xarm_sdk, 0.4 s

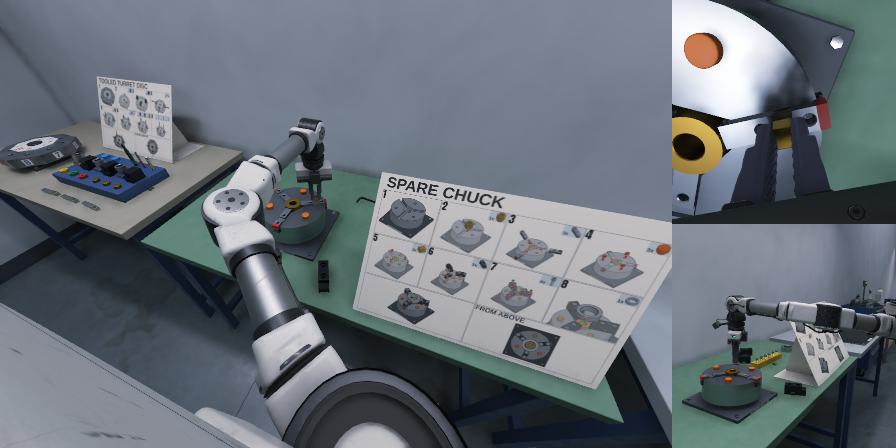R 812 319 140, 0 0 -100, 49 -87 0, 13. Base. Camera 247 29 614, 67 25 -70, 35 -94 0
arm.set_servo_cartesian([811.9, 318.9, 140.1, -179.9, -0.3, 29.6])
arm.set_gripper_position(98)
base.move(0.0, 0.0, 0.0)

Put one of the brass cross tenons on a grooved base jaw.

arm.set_servo_cartesian([812.3, 317.8, 137.6, -180.0, -0.8, 29.7])
arm.set_gripper_position(0)
